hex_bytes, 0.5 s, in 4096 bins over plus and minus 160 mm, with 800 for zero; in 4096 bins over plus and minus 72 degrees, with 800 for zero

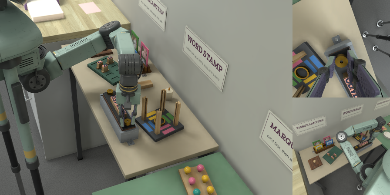R -23 900 983, 0 100 0, -100 0 0, 24. Base. Camera 990, 3 63 78, 100 -5 0

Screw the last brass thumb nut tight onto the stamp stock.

7FD8098028017FFE9EDED800800800
